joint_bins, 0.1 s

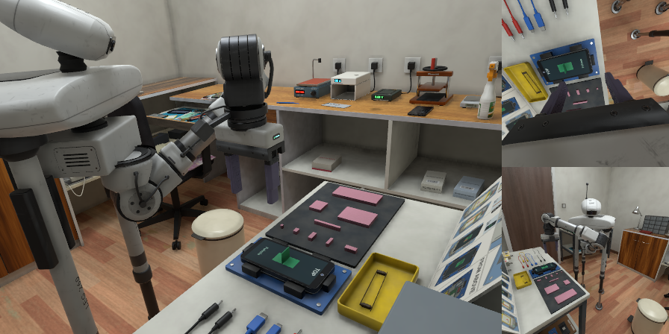R joints -35 119 58 109 51 106 -144, 546 -187 149, 0 0 -100, -82 57 0, 70. Torso joints 380. Base. Camera 601 -732 419, -9 92 -38, 99 7 -9

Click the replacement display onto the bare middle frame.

done
